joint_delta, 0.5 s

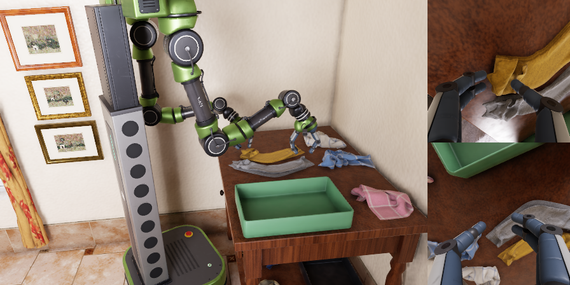R joints 10 7 110 -18 -81 -155, 538 -339 903, 0 0 -100, -78 62 0, 43, tips 0 -31 145, 12 30 147, -12 30 146. L joints -22 -9 108 35 -54 137, 448 -7 811, 15 -22 -96, 53 -80 26, 41, tips 0 29 145, 12 -29 147, -12 -29 146. Torso joints 629. Base. Camera -327 -1252 1542, 39 81 -43, 89 -46 -5

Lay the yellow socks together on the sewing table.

R500500500500500500501t500500500i500500500m500501500 L508488480539537457503t500502500i500499500m500498500 B500500500
